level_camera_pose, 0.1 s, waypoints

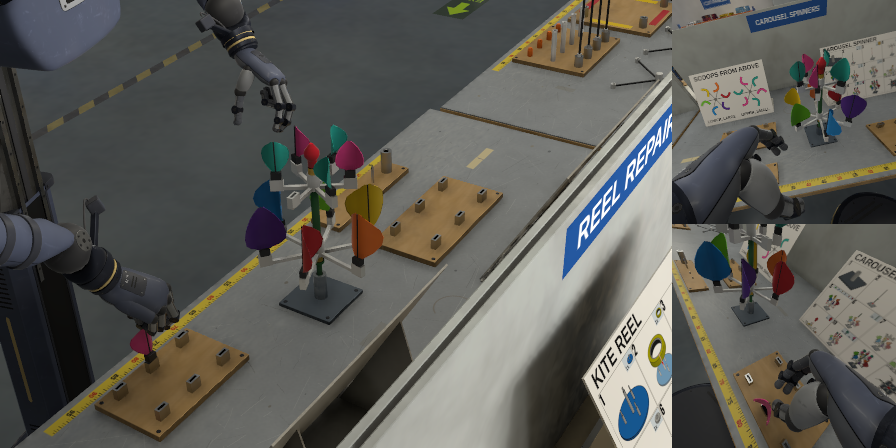R -344 1012 1283, -13 94 33, 99 15 -2, 13, tips 15 33 123, 24 61 125, 6 61 125, -10 41 66, -22 39 60. L -188 899 1724, -17 91 -39, -92 0 40, 70, tips 15 -4 125, 23 -89 125, 6 -89 125, -10 -41 66, -22 -39 60. Base. Camera 1139, -3 55 83, 100 5 0
R414753571487594533599515498013t500500500i500500500m500500500r500500500l500500500 L453725681483591461408500540070t500500500i500500500m500500500r500500500l500500500 B500500500

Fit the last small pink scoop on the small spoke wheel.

R413752572495598519596510473015t500499500i500502500r500499499 L453725681483591462409501541070i500501500
